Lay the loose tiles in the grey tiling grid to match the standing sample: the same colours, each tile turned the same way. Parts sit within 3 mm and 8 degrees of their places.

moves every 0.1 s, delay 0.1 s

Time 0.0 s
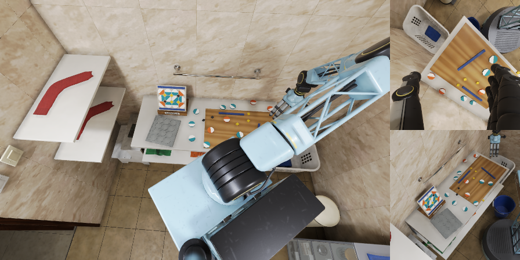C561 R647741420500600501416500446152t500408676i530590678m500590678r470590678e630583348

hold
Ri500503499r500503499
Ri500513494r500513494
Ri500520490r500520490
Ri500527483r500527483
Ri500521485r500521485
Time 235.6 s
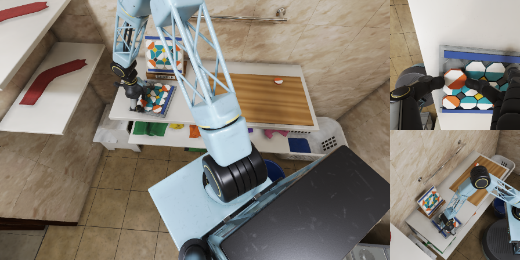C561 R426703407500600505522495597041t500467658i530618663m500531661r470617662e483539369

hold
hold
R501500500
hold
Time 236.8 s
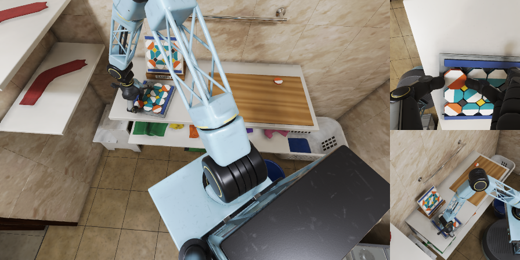C561 R422705407500600506524495597041t500467658i530618663m500531661r470617662e480541370

R500504499
R500503499
R500502500
R500502500
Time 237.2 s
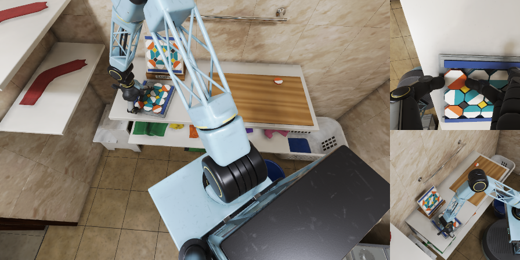C561 R422707407500600506525495597041t500467658i530618663m500531661r470617662e478542370

hold
hold
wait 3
Rt500501499m500499499
Rt500500499m500499500
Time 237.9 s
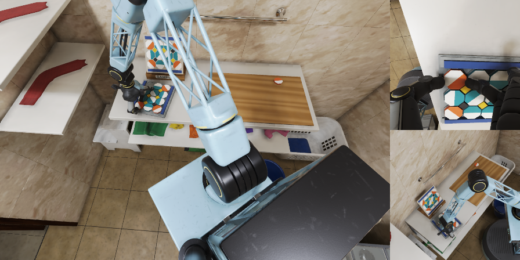C561 R422707407500600506525495597041t500467658i530618663m500531661r470617662e478542370

Rt500499500m500501500
hold
Rt500498500i500501499m500502500r500501499
Rt500497500i500504497m500502500r500504497
Rt500498500i500505496r500505497
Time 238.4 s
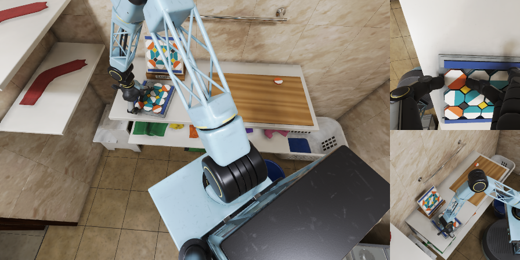C561 R422707407500600506525495597044t500466658i530618662m500533661r470618662e478542370

Ri500505496m500501499r500505497
Ri500503497r500503498
Ri500502498r500501499
R500499500
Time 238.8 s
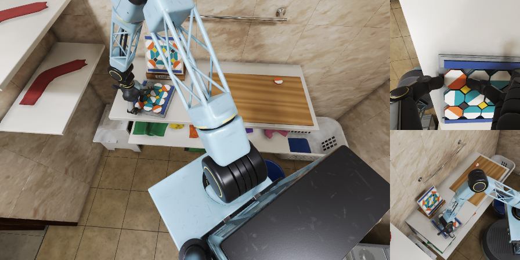C561 R422707407500600506525495597046t500464658i530623658m500534660r470624657e478542370

R500497500i500501499r500501499
R500494500r500503497
R501491500
R503488501t500498501m500501501
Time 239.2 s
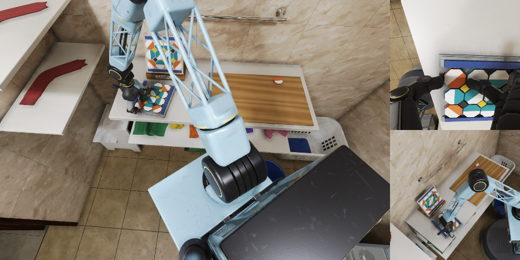C561 R422705407500600506525494597046t500464658i530624657m500534660r470622659e478541370

R508485502500501500500
R518483504500503500500
R530482507500505500500
R543486510499507500500r500504496e531485499
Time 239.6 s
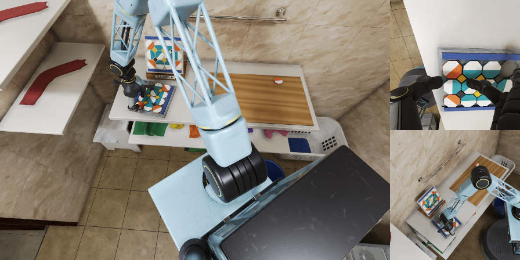C561 R427699408500600506528494596048t500463659i530624657m500535661r470622659e483537368

R556491513499510500500e535486502
R565496515499511500500e536488502
R568499515500512500500e535490502
R568500515500512499500e535493503
